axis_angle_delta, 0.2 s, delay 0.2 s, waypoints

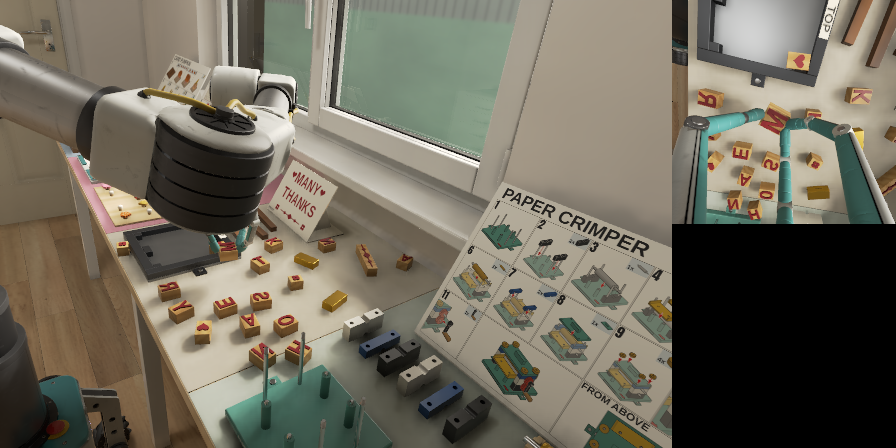R 446 -180 73, 0 0 -100, 96 -29 0, 22, tips 0 -37 200, 6 5 199, -6 5 199. Base. Camera 140 -860 495, 56 70 -44, 80 -59 9

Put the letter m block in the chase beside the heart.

position: -0.5 4.0 -0.1; rotation: 0.00 0.00 -1.00 55.0; gripper: 0.8; thumb: 0.0 1.2 -0.2; index: -0.2 -0.7 -0.2; middle: 0.2 -0.7 -0.2
base: 0.0 0.1 0.0
